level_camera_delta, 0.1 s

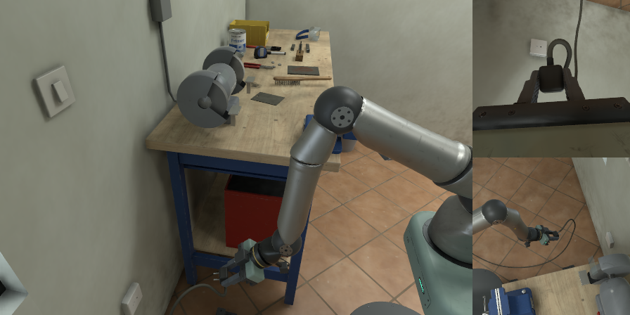R -31 795 541, -72 70 2, 6 10 -99, 35. Base. Camera 1460, 0 57 82, 100 0 0

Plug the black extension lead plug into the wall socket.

R503552486493522501490
